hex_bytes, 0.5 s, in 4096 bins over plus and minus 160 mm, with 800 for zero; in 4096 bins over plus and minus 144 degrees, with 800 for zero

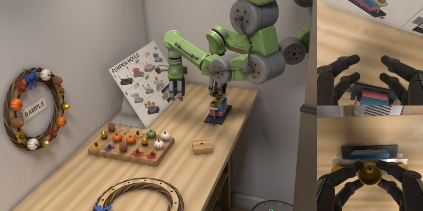R 196 706 1513, -1 100 0, -41 0 -91, 22, tips 19 -19 146, 18 18 146, -18 20 146, -18 -19 146. L 19 712 1531, 0 100 0, 19 0 98, 37, tips 18 26 146, 18 -26 146, -18 -26 146, -18 26 147. Base. Camera 818, -4 44 90, 100 9 0

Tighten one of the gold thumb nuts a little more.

8007F984C800800800F2A800800800800800800800800800800800800800800800800800800B68800800800800800800800800800800800800800800800
